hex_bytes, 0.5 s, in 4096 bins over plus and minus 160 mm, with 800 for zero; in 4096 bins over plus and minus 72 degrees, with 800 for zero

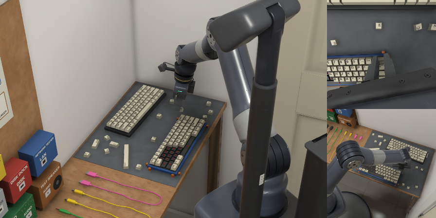R 36 1182 1619, -14 99 3, 17 -1 99, 14. Base. Camera 1252, -1 59 80, 100 2 0

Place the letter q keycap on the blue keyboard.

84129B7D073F7FFD5FE6E800800800
